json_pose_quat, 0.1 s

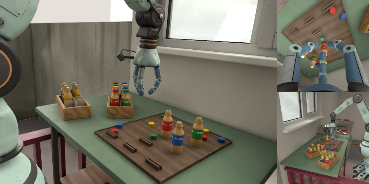R 440 -5 198, -1 2 -100, 92 39 0, 30, tips 0 -23 147, 20 12 147, -20 12 146. Base. Camera -105 -475 382, 71 65 -26, 68 -73 6
{"arm": {"position": [0.440, -0.005, 0.198], "rotation": [0.008, -0.553, -0.833, -0.005], "gripper": 0.030, "thumb": [0.000, -0.023, 0.147], "index": [0.020, 0.012, 0.147], "middle": [-0.020, 0.012, 0.146]}, "base": [0.000, 0.000, 0.000]}

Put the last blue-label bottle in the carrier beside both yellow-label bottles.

{"arm": {"position": [0.448, -0.058, 0.197], "rotation": [0.004, -0.599, -0.801, -0.003], "thumb": [0.000, -0.024, 0.147]}}
